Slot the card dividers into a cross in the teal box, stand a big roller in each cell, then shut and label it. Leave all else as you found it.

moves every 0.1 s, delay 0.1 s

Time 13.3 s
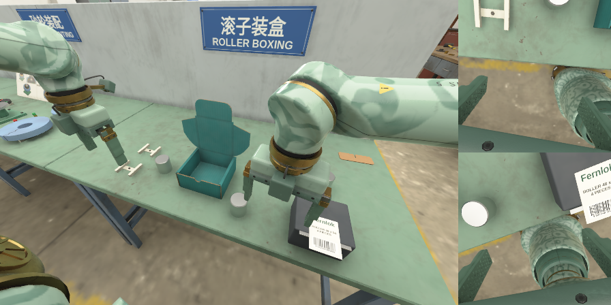C539 R524572300501600501588500453110e586513265 L424566332500600499588500453110e387489274 E528539

hold
B501500503
B502499512
L500500500 B504498524
B506498535
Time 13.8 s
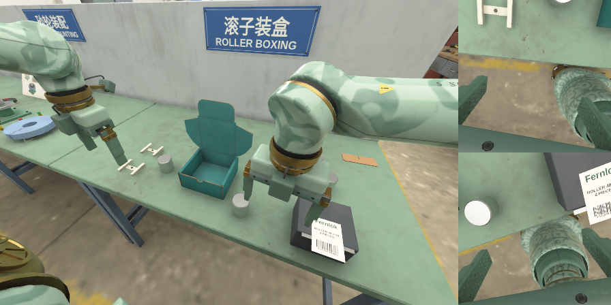C539 R524572300501600501588500453110e586513265 L424566332500600499588500453110e387489275 E528539

B508498546
B510497554
R499499499 B512496562
R500499499 L500499499 B513496570
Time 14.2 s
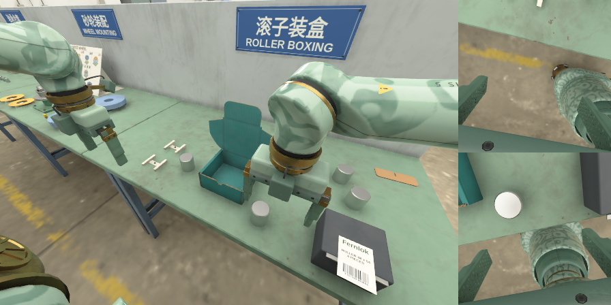C539 R524572300501600500588500453110e587513262 L424566332500600499588500453110e388489277 E528539

B513496574
B514496577
B514496577
B514496577
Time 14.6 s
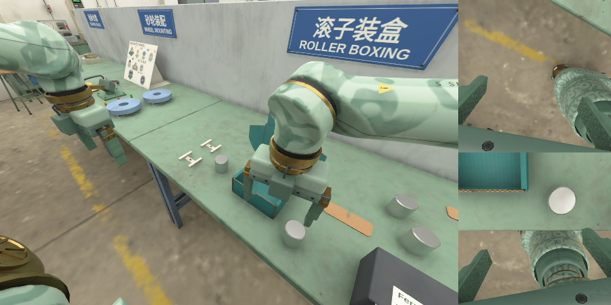C539 R524572300501600500588500453110e587513261 L424566332500600499588500453110e388489277 E528539

B514496574
B513497570
B511497562
B510497555
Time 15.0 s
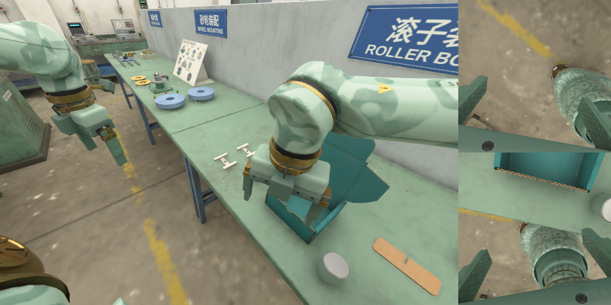C539 R524572300501600500588500453110e586513264 L424566332500600499588500453110e387489274 E528539

B508497546
B506498535
B504499524
B503499512
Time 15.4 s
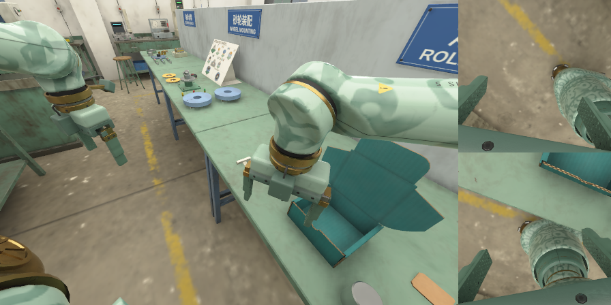C539 R524572300501600500588500453110e586513264 L424566332500600499588500453110e387489275 E528539

hold
hold
hold
hold
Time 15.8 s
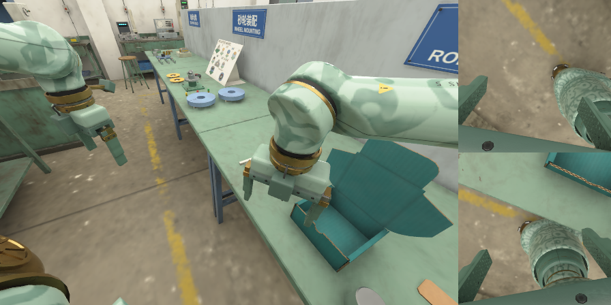C539 R524572300501600500588500453110e586513265 L424566332500600499588500453110e387489274 E528539

E497502
E479511
E450526
E421541
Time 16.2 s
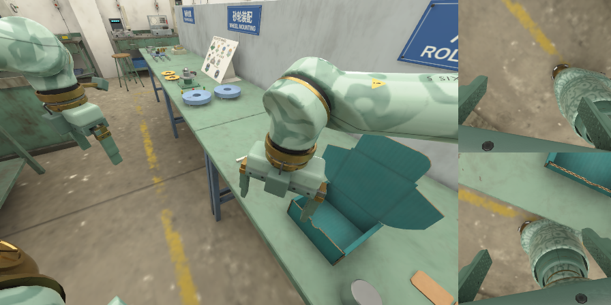C542 R518572302501600500592500460110e583512272 L417565326500600499592500460110e384488266 E523542

E406549
E412546
E440532
hold
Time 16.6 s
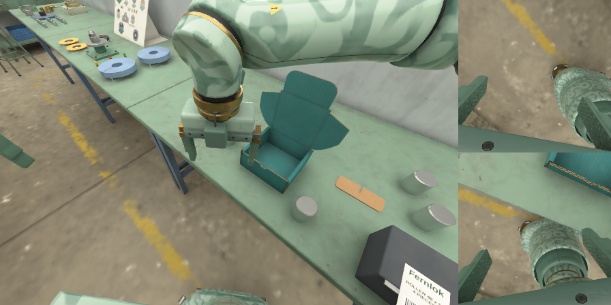C553 R490568307500600501600500497110e562508303 L387562291500600499600500497110e379485223 E501553

hold
hold
hold
hold
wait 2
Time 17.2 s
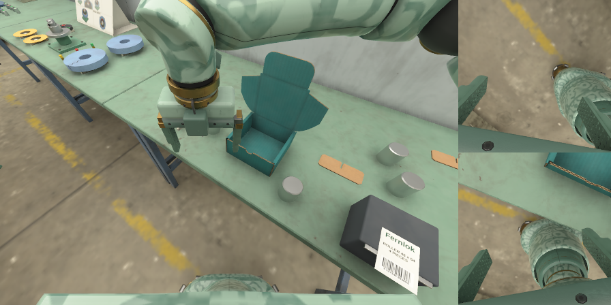C554 R489568307500600501600500500110e560508305 L386561288500600499600500500110e380485220 E500554

hold
L500501499501499498500
L501503498501499496500e492511495
L501505498501499495500e487519493
L503508499502498493500e485525492
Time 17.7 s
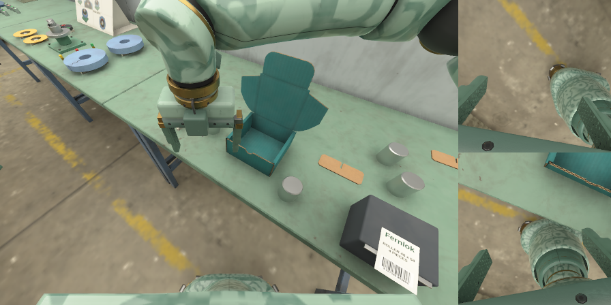C554 R489568307500600501600500500110e560508305 L386563288505600501600495501110e377489218 E500554

L506510500502498491500e483530492
L509512502502499490500e481535495
L513514505502501489500e479542500
L518514508502503488500e480546506
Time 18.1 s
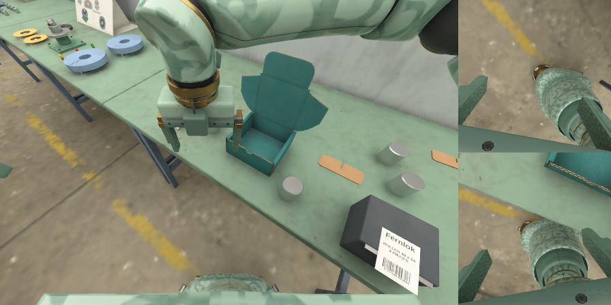C554 R489568307500600501600500500110e560508305 L390568289520598504598480502110e369505216 E500554

L523513513502506488500e483546514
L529511517501509489500e485547524
L534508520501511491500e488545530
L537504522502513494500e492540538
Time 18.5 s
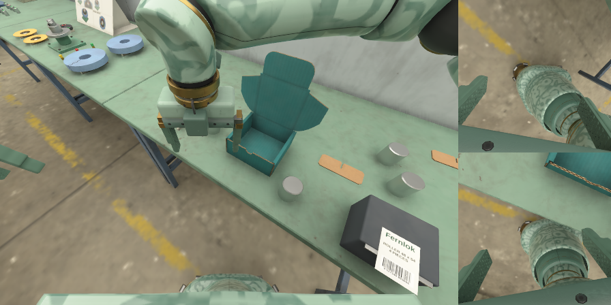C554 R489568307500600501600500500110e560508305 L402573296537593502593464489110e362524225 E500554

L539499524503515497500
L541494524503517500500
L540490523503517503500e507512554
L538487522504517506500e512499553
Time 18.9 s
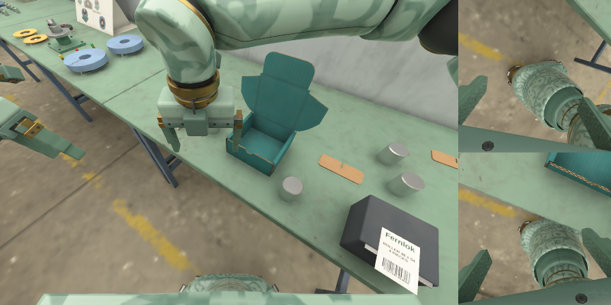C554 R489568307500600501600500500110e560508305 L420571307536593496586465463110e363535246 E500554

L536482522505518509500e517489555
L533482519505517510500e519484548
L527483516505514511500e520479540
L523482514505513512500e521476535
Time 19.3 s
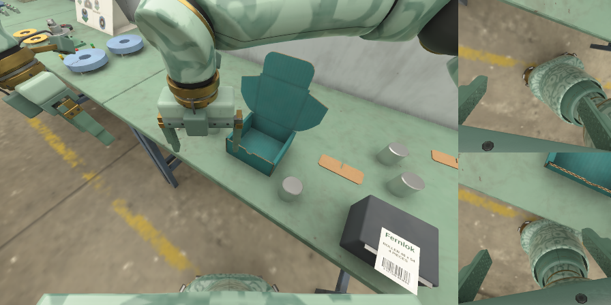C554 R489568307500600501600500500110e560508305 L432564315522598496580480443110e371529268 E500554

L519484511504511512500e521476529
L515486510503509511500e519476522
L510488507503507509500e515480515
L507490505502505507500e512486511
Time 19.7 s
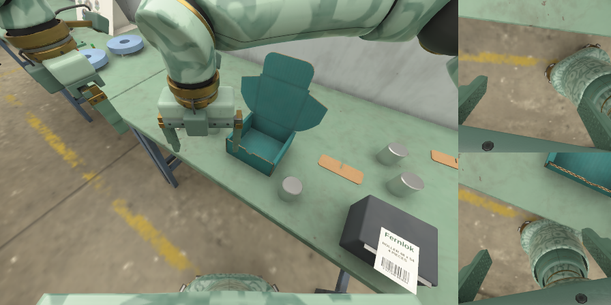C554 R489568307500600501600500500110e560508305 L439558320503600499572497431110e379518278 E500554

L504493503501503505500e508491507
L502496501e504495503
Le500499500
L500500500501500500500
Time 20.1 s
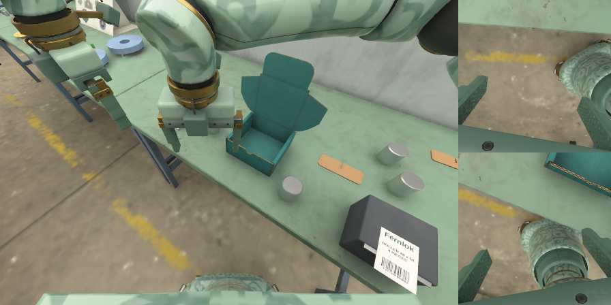C554 R489568307500600501600500500110e560508305 L440557321500600499571500429110e382516281 E500554

hold
hold
E491500
E468500
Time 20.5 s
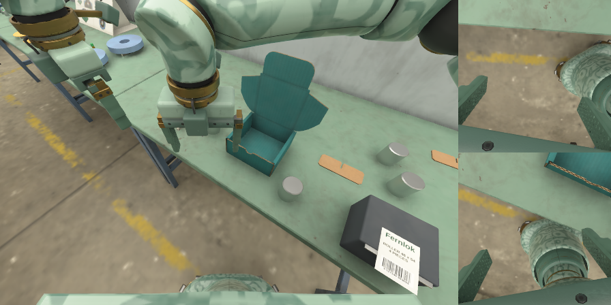C554 R487568307500600501600500502110e559508306 L438557319500600500572500431110e381516278 E499554

E441500
E425500
E431500
hold
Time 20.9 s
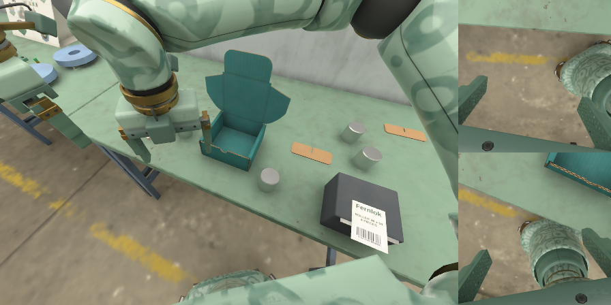C554 R468568300500600501595500530110e536508320 L417557298500600500589500454110e373516243 E483554

hold
hold
hold
hold
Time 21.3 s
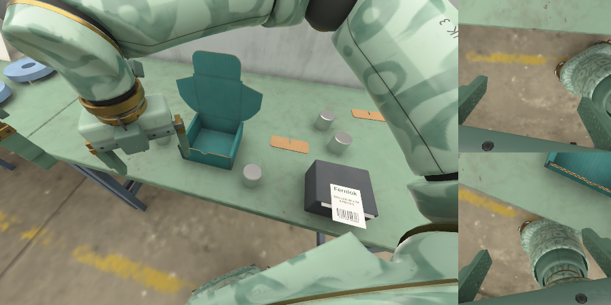C554 R465568299500600501594500534110e533508321 L414557295500600500591500458110e373516237 E480554

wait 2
R499493502496502506460
R498485504492505512460 L502500500500501500460
R498475506486509520460 L509500503504506500460
R497466508482512527484 L517500507508513500460
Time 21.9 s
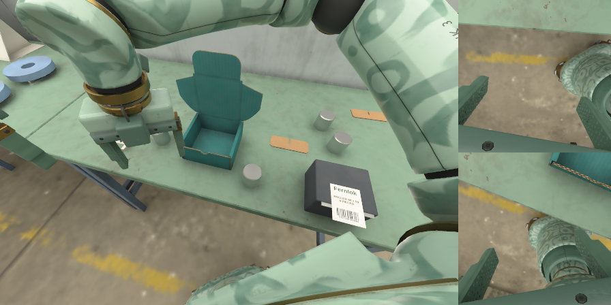C554 R464564299488599493595514529069e542513325 L415557295500600501590500456078e373516238 E480554

R497457509479514530500 L527500512513521499460
R498451510477516530500 L535500516517527499471
R500446511476517528500 L539501517519530499500
R503443512474517528500 L541501517520531499500
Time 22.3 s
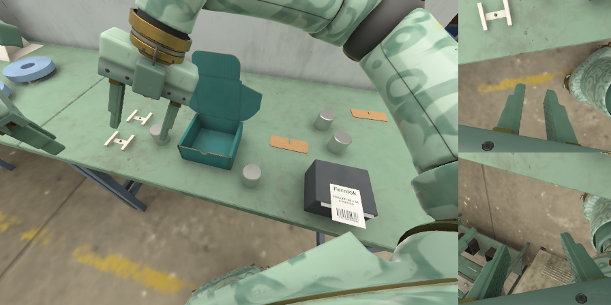C554 R463544303444577472581558497062e563527330 L427557301505598521570512430024e374523242 E480554

R505442516474518527500 L541500516520531499500
R508440521472519526500 L542500516520531499500
R512441526472518524500 L542500516519531499500
R516442532471519523500 L542500515520532498500
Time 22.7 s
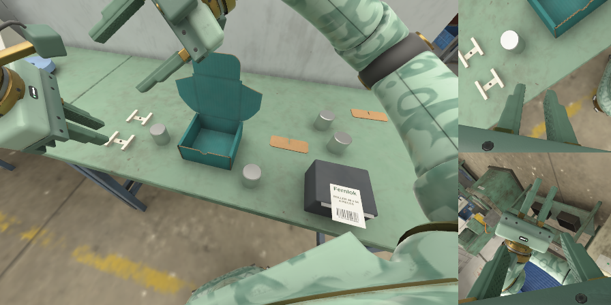C554 R466516312410532470544573448062e575539328 L447558309523587544527538412024e376534249 E480554

R520446539470520522500 L542500515520531498500
R523451544469520522500 L543500514520531499500
R528458549469520520500 L543500513520531499500
R532465552469521519500 L542500512520531499500e521539514
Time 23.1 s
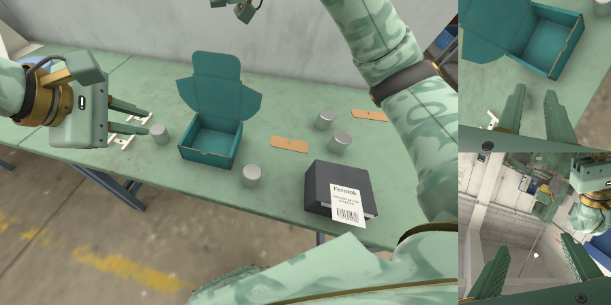C554 R474497328401497489508553415062e585546324 L463558314545574550492559420024e382549255 E480554

R536472556469521518500 L542500512520531499500e525539515
R539481557469520517500 L542500511519531498500
R543491559468521516500 L542501510519531498500
R546499558467521515500 L539500509519529499500
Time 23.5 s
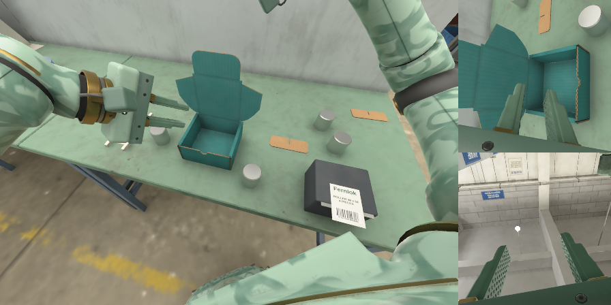C554 R490486352407475526472506404062e596546319 L482557320569559542463579451024e394563262 E480554

R549508557467520514500 L532500507516523499500
R549517554467520512500 L522500504511516499500
R550526550466520511500e509508492 L512500502506509499500
R551533545466520511500e512504491
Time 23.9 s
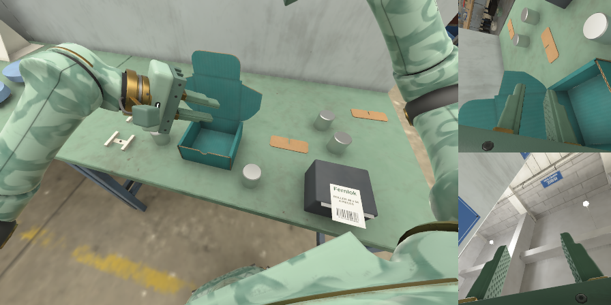C554 R511491376424481562451455426062e600551316 L494558322581550530453587482024e402568267 E480554

R551539538466519510500e514501490
R551545532466518509500
R551550525466517508500
R550553519466517508500
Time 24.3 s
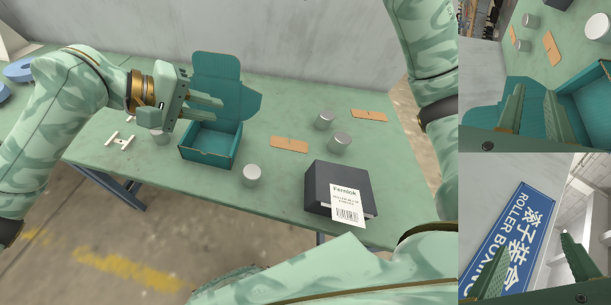C554 R532509392444509583446420472062e607551311 L494558323582550529453587483024e402568267 E480554

R548554512466517507500
R548556505466516507500
R548556498466516507500
R548555494467516506500
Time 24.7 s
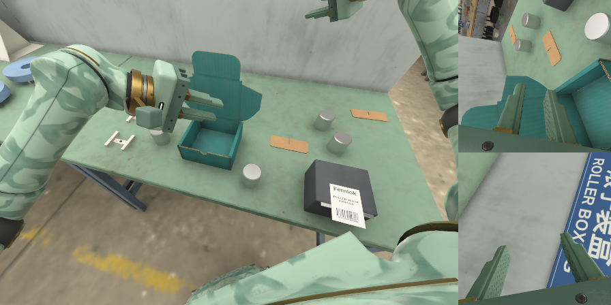C554 R554533397461546580457414528062e613548306 L494558323582550529453587483024e402568267 E480554

R548553489468516504500
R549552484469516503500
R551549481471516503500
R551545479472517502500
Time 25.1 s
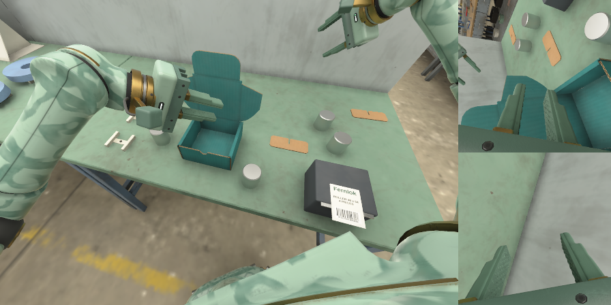C554 R578558392475580555477440577062e618545301 L494558323582550529453587483024e402568267 E480554

R554542477473518499500
R554538475475517497500
R556535473477517496500
R557531471479517494500
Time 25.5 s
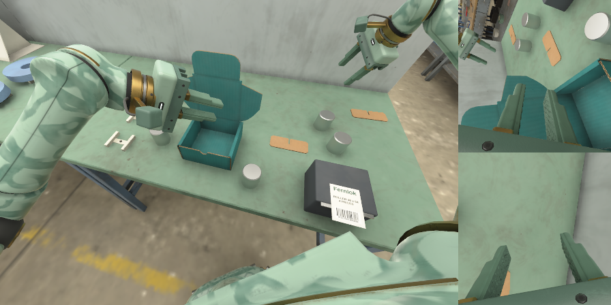C554 R598574383486595529497470595062e620543299 L494558323582550529453587483024e402568267 E480554

R552525472481516494500
R545520474484514494500
R533514480488510494500
R522508487492506496500
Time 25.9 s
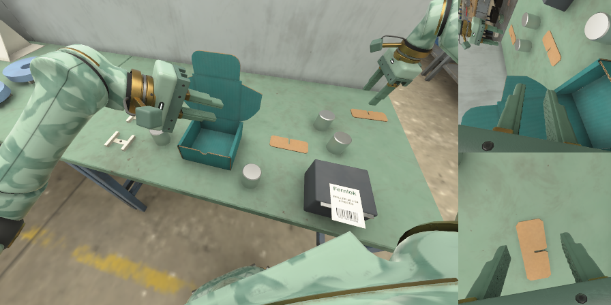C554 R620585372497600505519495598062e621542298 L494558323582550529453587483024e402568267 E480554

R510504494496503498500
R503501498
hold
hold
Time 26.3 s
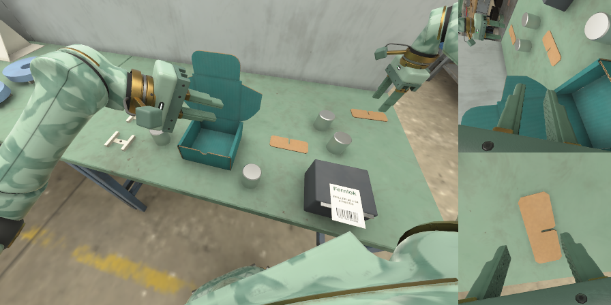C554 R624587370500600500523500597062e621542298 L494558323582550529453587483024e402568267 E480554

hold
R498508502500499500496
R496518505
R494525506500499500500
R494526506
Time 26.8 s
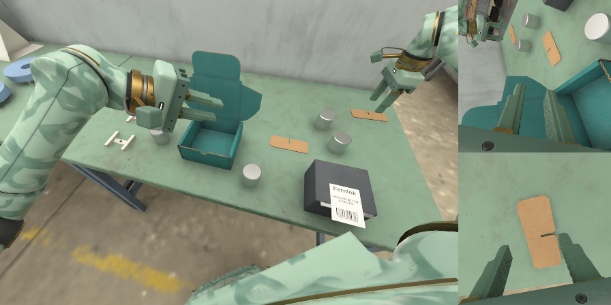C554 R622594372499600500521500598058e619545300 L494558323582550529453587483024e402568267 E480554

R497522503
R499516500
R500508499
hold
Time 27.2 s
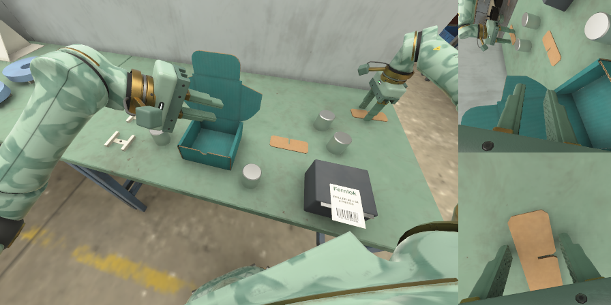C554 R621601373500600500521500598057e618548300 L494558323582550529453587483024e402568267 E480554

R500501500
hold
R500501499500500500484
hold
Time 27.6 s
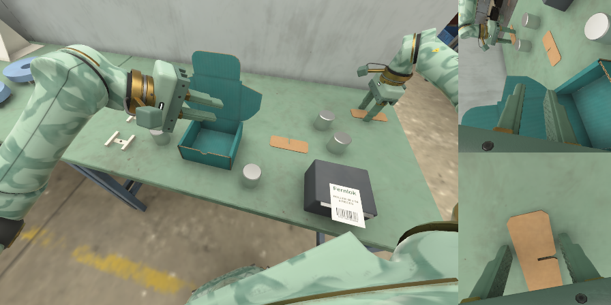C554 R621601373500600501521499598047e618548300 L494558323582550529453587483024e402568267 E480554

hold
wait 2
R500501500499499500494
hold
hold
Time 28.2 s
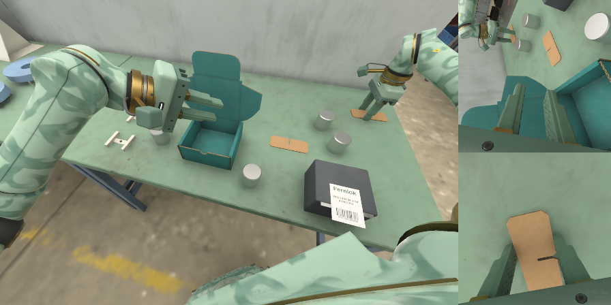C554 R621601373500600500521500598045e618548301 L494558323582550529453587483024e402569267 E480554

R499493499500500500500 L502497500497500507500
R497484498501498500500 L504495501495500514500
R490477493503492503500 L505493501494501517500
R480474486505485506500 L505493500495501515500
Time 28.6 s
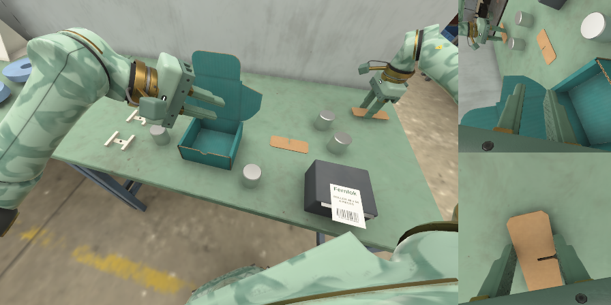C554 R619595371498600502516498599045e620545298 L495556323572564526440577478024e404557273 E480554

R470475479507477509500 L502495499497500509500
R462477473508471511500
R458477470509469512500 L499499499500500501500
R457477469510468513500 L500500499
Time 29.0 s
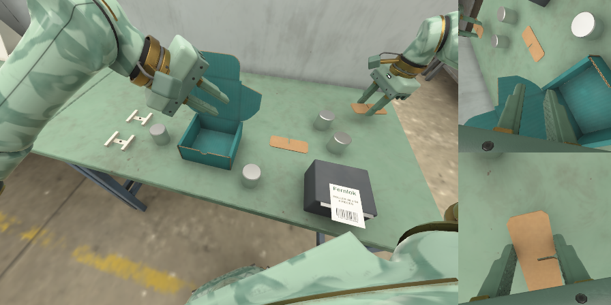C554 R606587362485598509483488598045e629533285 L496555323567571524434571476024e405550276 E480554

R458477468510468513500
R459477467509468513500e507477473
R459477468509468513500
R459478468509468513500
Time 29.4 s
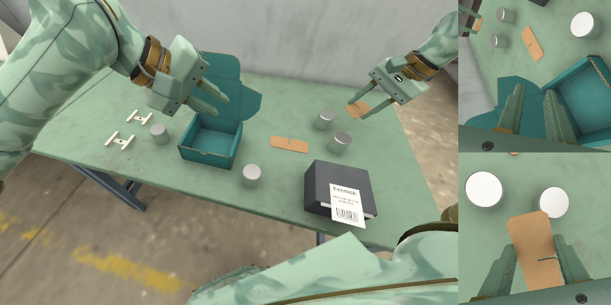C554 R588577348463592511444469577045e632522273 L496555323567571524433571476024e405550276 E480554

R458478467509468512500
R455478467510468512500
R451481468509469512500
R447484470508470512500
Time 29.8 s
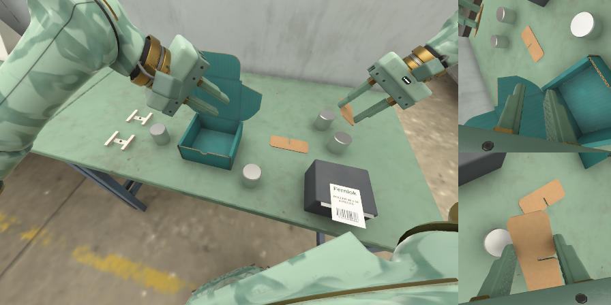C554 R570569334445584502423449539045e633520270 L496555323567571524433571476024e405550276 E480554

R442488475508474511500
R440492480507478509500
R439496483506481508500
R438498486505483507500
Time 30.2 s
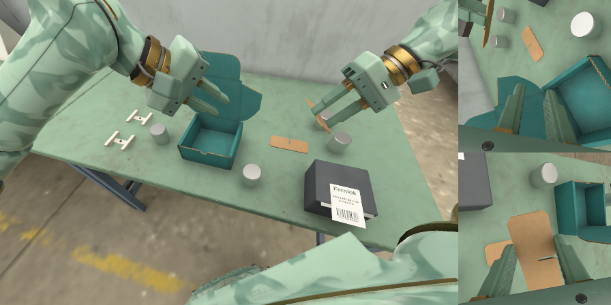C554 R545565324436576488423436503045e630530282 L496555323566571524433571476024e405550276 E480554

R438499487505484506500e475539549
R440499488505486506500e467535548
R448498489504489505500e467528540
R458498490502492504500e470520531
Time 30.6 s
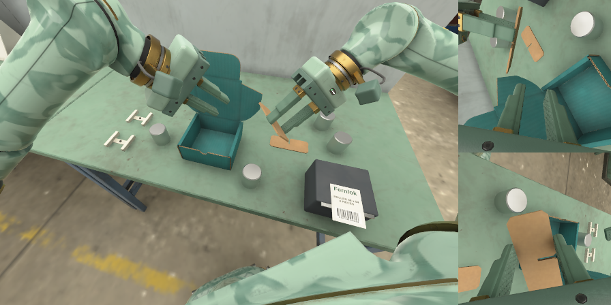C554 R520564318434572479430431482045e617545302 L496555323566571524433571476024e406550276 E480554

R469498491501495503500
R478498493501498501500
R489498496
hold
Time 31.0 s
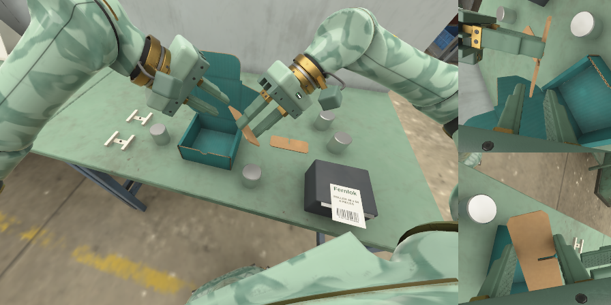C554 R508564315434571476433429476045e609549309 L496555323566571524433571476024e406550276 E480554

hold
hold
L504504500
L508509501
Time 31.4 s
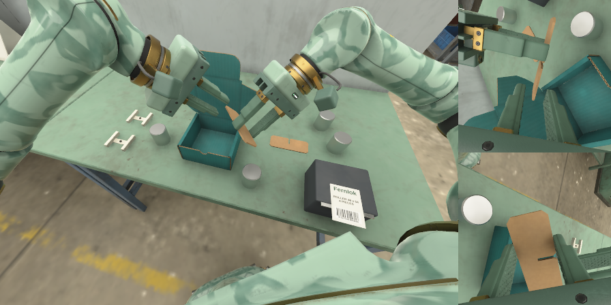C554 R508564315434571476433429476045e609549309 L497556323567571524433571476024e406551276 E480554

L511513501
L511513502
L510511503
L509509502
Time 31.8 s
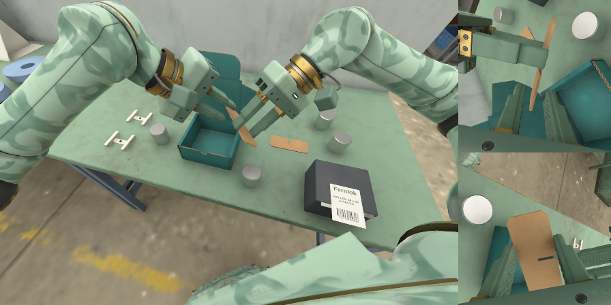C554 R508564315434571476433429476045e609549309 L501561324567571524433571476024e409554277 E480554

L506505501
L502502500
hold
hold
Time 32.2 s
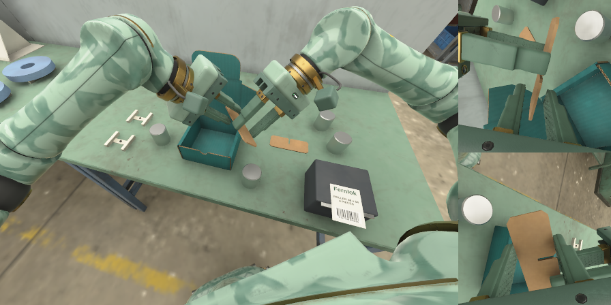C554 R508564315434571476433429476045e609549309 L503563325567571524433571476024e411555278 E480554

L500499499500500500476
hold
hold
L500499500
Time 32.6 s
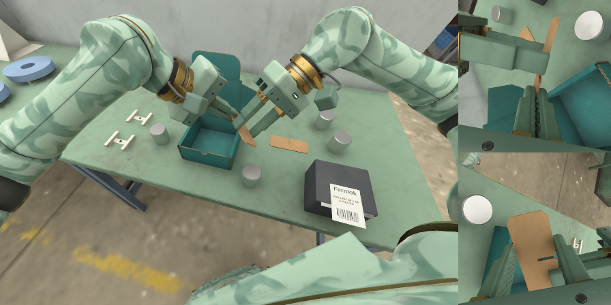C554 R508564315434571476433429476045e609549309 L502563325566571524433571476002e411555278 E480554

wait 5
L500498500
hold
hold
hold
